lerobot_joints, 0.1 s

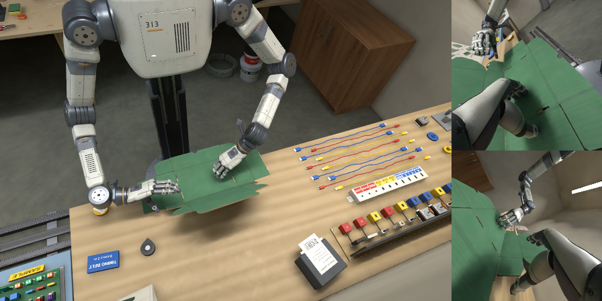R joints -4 21 -7 80 106 -75 -134, 413 -129 77, 42 65 -63, -27 76 60, 96, tips 15 -12 123, 21 104 125, 4 106 125, -12 107 122, -29 105 102. L joints 4 44 -46 103 65 -49 -56, 326 144 18, 0 0 -100, -10 100 0, 76, tips 15 -1 125, 21 -92 125, 4 -93 125, -13 -93 122, -28 -94 108. Torso joints 847. Base. Camera 874 -139 1002, -52 26 -81, 35 93 7
{"right_j1.pos": -3.7, "right_j2.pos": 21.0, "right_j3.pos": -7.1, "right_j4.pos": 80.2, "right_j5.pos": 106.2, "right_j6.pos": -75.1, "right_j7.pos": -133.7, "right_grip.pos": 100, "right_thumb_x.pos": 15.1, "right_thumb_y.pos": -12.2, "right_thumb_z.pos": 123.0, "right_index_x.pos": 21.3, "right_index_y.pos": 104.4, "right_index_z.pos": 124.7, "right_middle_x.pos": 4.4, "right_middle_y.pos": 106.3, "right_middle_z.pos": 125.2, "right_ring_x.pos": -12.5, "right_ring_y.pos": 107.0, "right_ring_z.pos": 121.5, "right_little_x.pos": -28.6, "right_little_y.pos": 104.5, "right_little_z.pos": 102.2, "left_j1.pos": 4.3, "left_j2.pos": 43.9, "left_j3.pos": -46.0, "left_j4.pos": 103.4, "left_j5.pos": 64.6, "left_j6.pos": -49.4, "left_j7.pos": -56.0, "left_grip.pos": 79, "left_thumb_x.pos": 15.1, "left_thumb_y.pos": -1.5, "left_thumb_z.pos": 124.5, "left_index_x.pos": 20.8, "left_index_y.pos": -92.1, "left_index_z.pos": 125.3, "left_middle_x.pos": 3.8, "left_middle_y.pos": -92.6, "left_middle_z.pos": 125.2, "left_ring_x.pos": -12.6, "left_ring_y.pos": -92.5, "left_ring_z.pos": 121.8, "left_little_x.pos": -28.0, "left_little_y.pos": -93.8, "left_little_z.pos": 107.6, "t1.pos": 846.9, "forward.pos": 0.0, "left.pos": 0.0, "turn_left.pos": 0.0}

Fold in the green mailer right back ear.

{"right_j1.pos": 1.0, "right_j2.pos": 17.0, "right_j3.pos": -9.7, "right_j4.pos": 72.9, "right_j5.pos": 104.0, "right_j6.pos": -73.9, "right_j7.pos": -136.6, "right_grip.pos": 100, "right_thumb_x.pos": 14.9, "right_thumb_y.pos": -12.0, "right_thumb_z.pos": 123.1, "right_index_x.pos": 21.5, "right_index_y.pos": 106.2, "right_index_z.pos": 124.4, "right_middle_x.pos": 4.4, "right_middle_y.pos": 105.5, "right_middle_z.pos": 125.4, "right_ring_x.pos": -12.6, "right_ring_y.pos": 106.7, "right_ring_z.pos": 121.6, "right_little_x.pos": -28.8, "right_little_y.pos": 103.9, "right_little_z.pos": 102.6, "left_j1.pos": 4.1, "left_j2.pos": 43.6, "left_j3.pos": -46.2, "left_j4.pos": 102.2, "left_j5.pos": 64.9, "left_j6.pos": -48.7, "left_j7.pos": -57.0, "left_grip.pos": 79, "left_thumb_x.pos": 15.1, "left_thumb_y.pos": -1.6, "left_thumb_z.pos": 124.5, "left_index_x.pos": 20.8, "left_index_y.pos": -92.2, "left_index_z.pos": 125.3, "left_middle_x.pos": 3.8, "left_middle_y.pos": -92.6, "left_middle_z.pos": 125.3, "left_ring_x.pos": -12.5, "left_ring_y.pos": -92.2, "left_ring_z.pos": 121.4, "left_little_x.pos": -27.9, "left_little_y.pos": -93.9, "left_little_z.pos": 107.6, "t1.pos": 846.9, "forward.pos": -0.2, "left.pos": 0.1, "turn_left.pos": 0.0}
